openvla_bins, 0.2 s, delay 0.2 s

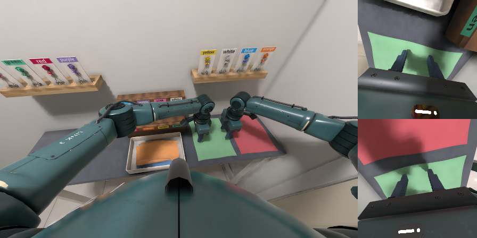R 245 68 630, 0 67 74, 13 73 -67, 51. L 100 82 615, 1 67 75, -14 -74 66, 51. Base. Head 0 48. Camera 543, 0 -67 -74

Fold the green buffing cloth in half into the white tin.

128 128 128 128 128 128 118 128 128 128 128 127 127 118 128 128 128 128 128
